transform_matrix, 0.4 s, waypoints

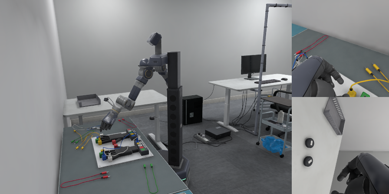R 322 -445 1075, 20 -61 -76, 95 31 0, 11, tips 15 28 124, 15 65 125, 6 44 74, -10 40 66, -21 39 59. L 221 719 883, 47 4 -88, 9 -100 0, 11, tips 15 -28 125, 15 -65 125, 7 -43 74, -10 -41 66, -21 -40 59. Base. Camera -558 1873 1451, 35 -90 -25, -93 -35 -4
right matrix: -0.236 0.951 0.198 0.322 0.726 0.308 -0.615 -0.445 -0.646 -0.001 -0.763 1.075; gripper: 0.011; thumb: 0.015 0.028 0.124; index: 0.015 0.065 0.125; middle: 0.006 0.044 0.074; ring: -0.010 0.040 0.066; little: -0.021 0.039 0.059
left matrix: 0.880 0.087 0.466 0.221 0.076 -0.996 0.041 0.719 0.468 0.000 -0.884 0.883; gripper: 0.011; thumb: 0.015 -0.028 0.125; index: 0.015 -0.065 0.125; middle: 0.007 -0.043 0.074; ring: -0.010 -0.041 0.066; little: -0.021 -0.040 0.059
base: 0.000 0.000 0.000

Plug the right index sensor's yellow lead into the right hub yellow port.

right matrix: -0.236 0.951 0.198 0.322 0.726 0.308 -0.614 -0.447 -0.646 -0.001 -0.764 1.074
left matrix: 0.880 0.087 0.467 0.221 0.077 -0.996 0.041 0.718 0.469 0.000 -0.883 0.884; gripper: 0.012; thumb: 0.015 -0.027 0.124; middle: 0.006 -0.043 0.075; ring: -0.010 -0.041 0.065; little: -0.021 -0.040 0.060
base: -0.008 0.015 0.083
